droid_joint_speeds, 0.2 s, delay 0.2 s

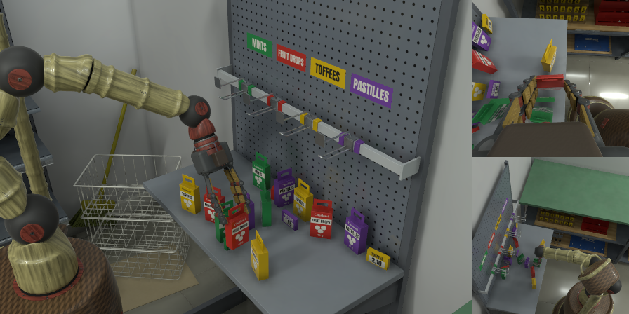R joints -21 -22 51 91 -35 55 89, 536 59 142, 33 -38 -87, -75 -66 0, 57. Torso joints 17. Base. Camera 604 -994 924, -4 86 -51, 100 3 -4

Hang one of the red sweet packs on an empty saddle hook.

[0.04, -0.02, -0.27, -0.07, 0.24, -0.02, -0.97, 0.58, 0.000, 0.000, 0.000, 0.00]
